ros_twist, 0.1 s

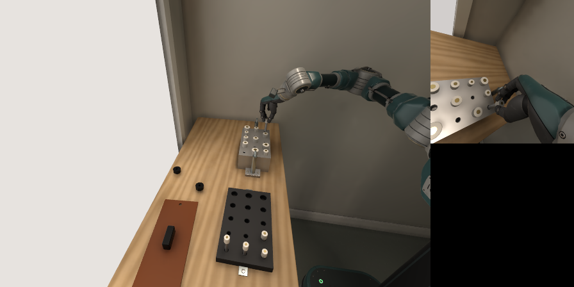R 484 -426 996, -1 -1 -100, 68 -74 0, 8, tips 15 33 124, 24 54 125, 5 58 125, -10 43 56, -22 42 51. Base. Camera 583 391 1439, 13 -80 -59, -99 -15 -1

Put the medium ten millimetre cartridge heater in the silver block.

twist: {linear: {x: 0.004, y: -0.002, z: -0.030}, angular: {x: 0.00, y: 0.00, z: 0.00}}
gripper: {position: 0.000}
thumb: {thumb_x: 0.000, thumb_y: 0.000, thumb_z: 0.000}
index: {index_x: 0.000, index_y: 0.000, index_z: 0.000}
middle: {middle_x: 0.000, middle_y: 0.000, middle_z: 0.000}
ring: {ring_x: 0.000, ring_y: 0.000, ring_z: 0.000}
little: {little_x: 0.000, little_y: 0.000, little_z: 0.000}
cmd_vel: {linear: {x: 0.000, y: 0.000}, angular: {z: 0.00}}
